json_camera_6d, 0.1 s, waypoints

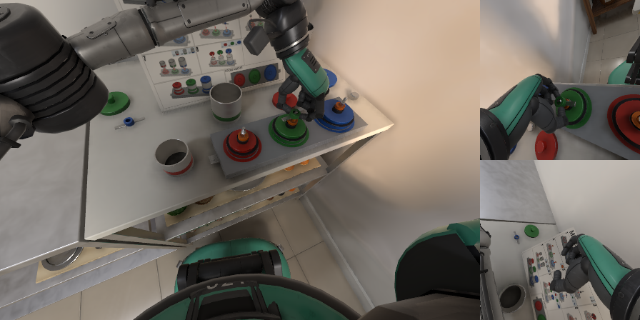R -108 -324 247, -4 50 87, -94 -32 14, 22, tips 17 21 106, 16 73 108, 6 43 74, -10 40 66, -22 39 60. L 131 -105 385, -4 50 87, -87 -44 21, 10, tips 17 -28 106, 18 -63 108, 6 -44 67, -10 -42 59, -21 -41 54. Base. Camera 350, 4 -49 -87
{"right": {"position": [-0.108, -0.324, 0.247], "rotation": [-0.351, 0.806, -0.477, -0.936, -0.324, 0.140], "gripper": 0.022, "thumb": [0.017, 0.021, 0.106], "index": [0.016, 0.073, 0.108], "middle": [0.006, 0.043, 0.074], "ring": [-0.010, 0.040, 0.066], "little": [-0.022, 0.039, 0.060]}, "left": {"position": [0.131, -0.105, 0.385], "rotation": [-0.486, 0.749, -0.450, -0.873, -0.440, 0.210], "gripper": 0.010, "thumb": [0.017, -0.028, 0.106], "index": [0.018, -0.063, 0.108], "middle": [0.006, -0.044, 0.067], "ring": [-0.010, -0.042, 0.059], "little": [-0.021, -0.041, 0.054]}, "base": [0.000, 0.000, 0.000]}

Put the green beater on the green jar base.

{"right": {"position": [-0.109, -0.323, 0.247], "rotation": [-0.352, 0.804, -0.479, -0.935, -0.327, 0.138], "gripper": 0.023, "thumb": [0.017, 0.021, 0.107], "index": [0.017, 0.073, 0.108], "middle": [0.006, 0.043, 0.074], "ring": [-0.010, 0.040, 0.066], "little": [-0.021, 0.039, 0.060]}, "left": {"position": [0.130, -0.100, 0.394], "rotation": [-0.486, 0.749, -0.449, -0.873, -0.440, 0.210], "gripper": 0.008, "thumb": [0.017, -0.029, 0.106], "index": [0.018, -0.060, 0.107], "middle": [0.006, -0.044, 0.067], "ring": [-0.010, -0.043, 0.058], "little": [-0.021, -0.041, 0.053]}, "base": [0.000, 0.000, 0.000]}
